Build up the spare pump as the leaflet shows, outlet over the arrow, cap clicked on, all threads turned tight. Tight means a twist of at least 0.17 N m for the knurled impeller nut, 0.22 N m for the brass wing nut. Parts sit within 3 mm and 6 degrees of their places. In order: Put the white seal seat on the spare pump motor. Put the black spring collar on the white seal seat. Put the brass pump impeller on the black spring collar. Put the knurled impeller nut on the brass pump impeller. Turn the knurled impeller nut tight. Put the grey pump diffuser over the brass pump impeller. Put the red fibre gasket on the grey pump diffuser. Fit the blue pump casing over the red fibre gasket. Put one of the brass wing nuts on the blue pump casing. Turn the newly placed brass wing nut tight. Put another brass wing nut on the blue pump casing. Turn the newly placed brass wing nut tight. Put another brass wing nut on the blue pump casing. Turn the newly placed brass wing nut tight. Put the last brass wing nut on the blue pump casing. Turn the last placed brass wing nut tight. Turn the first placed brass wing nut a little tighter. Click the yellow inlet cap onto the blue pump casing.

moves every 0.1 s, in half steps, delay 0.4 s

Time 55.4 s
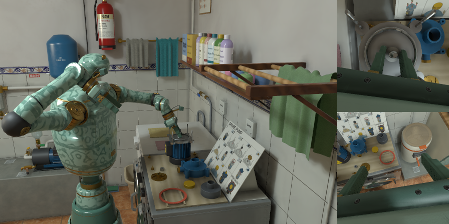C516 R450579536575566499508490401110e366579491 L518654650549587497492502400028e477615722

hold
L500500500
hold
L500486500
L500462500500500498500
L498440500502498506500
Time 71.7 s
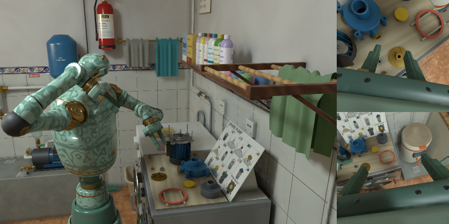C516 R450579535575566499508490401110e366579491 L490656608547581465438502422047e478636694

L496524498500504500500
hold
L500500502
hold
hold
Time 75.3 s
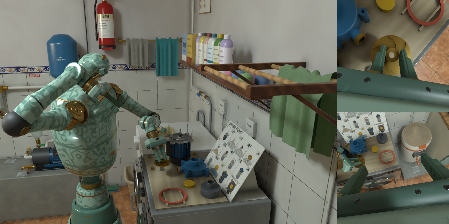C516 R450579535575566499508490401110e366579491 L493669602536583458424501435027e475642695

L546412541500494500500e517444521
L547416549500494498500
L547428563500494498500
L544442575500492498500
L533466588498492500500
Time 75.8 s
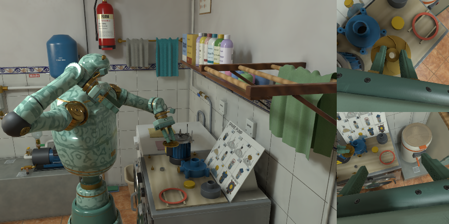C516 R450579535575566499508490401110e366579491 L505644610538584460427501432027e483625699

L523490595498494500500
L515510597500496498500
L507522591
L500522570500498500500
L499516546
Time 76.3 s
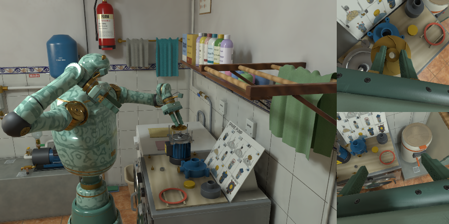C516 R450579535575566499508490401110e366579491 L516630630541583462431500427027e482614713

L501508524e483510517
Le494508504
hold
hold
hold
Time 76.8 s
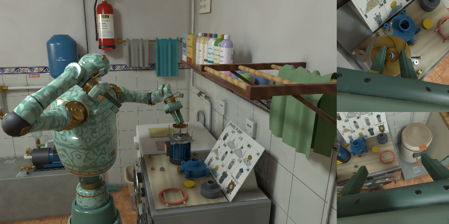C516 R450579536575566499508490401110e366579491 L517635649542583463433501426027e470616731

hold
L498496500
hold
hold
L498498500
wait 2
L500498500
L502500500
L502504500
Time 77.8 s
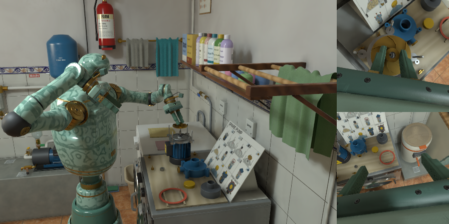C516 R450579536575566499508490401110e366579491 L517635649541583463433501426027e469617731

L500506500
L498506500
L498508500
L500508500
L500508500
L498508500
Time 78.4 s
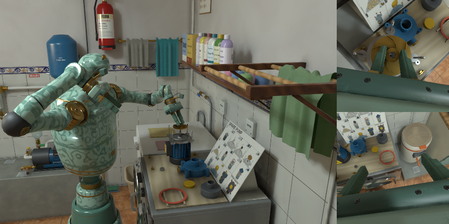C516 R450579536575566499508490401110e366579491 L518636649541583463433501426027e469618731

L498508502
L498508502
L500508500
L500508500
L498508500
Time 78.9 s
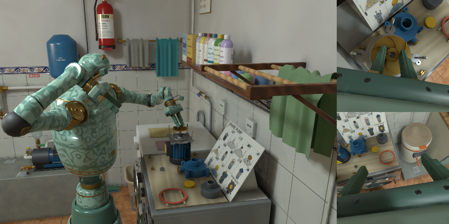C516 R450579536575566499508490401110e366579491 L518639649541583463433501426027e468619731

L498506502
L498506502
L498508500
L498508500
L500508500
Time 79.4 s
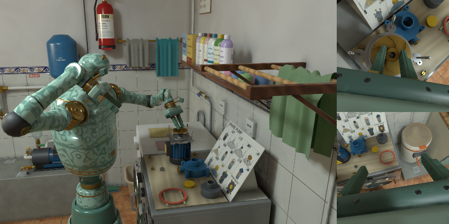C516 R450579536575566499508490401110e366579491 L518642649541583463433500426027e468621732

L500508500
L498508500
L498508500
L500508502
L500508502
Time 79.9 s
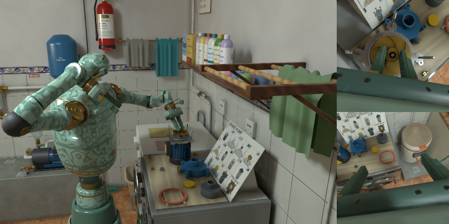C516 R450579536575566499508490401110e366579491 L518645649541583463433501426027e467622732

L498506500
hold
hold
L500498500500500500500
hold
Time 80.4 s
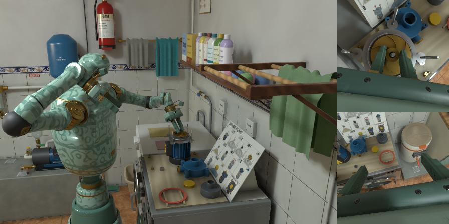C516 R450579536575566499508490401110e366579491 L518648649541583463433501426027e466623732

hold
hold
L500500500500500500513
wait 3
L498490500
L498466500
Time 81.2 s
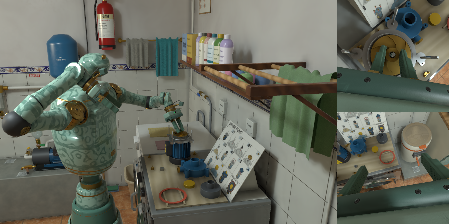C516 R450579536575566499508490401110e366579491 L518648649542583463433501426040e466624732

L492446498500492500500
L473432486504472506500
L455438473507452514500
L450462465509434519500
L448486461509424519500
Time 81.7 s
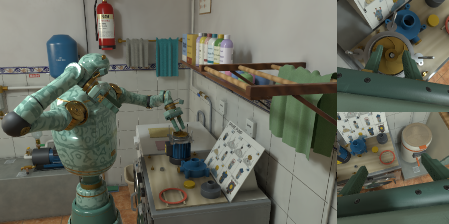C516 R450579536575566499508490401110e366579491 L518643649542583463433501425040e467622732

L450506461507420520500
L452522461503418522503
L458534460499416522500
L462542458495416522500
L466552456491418522500
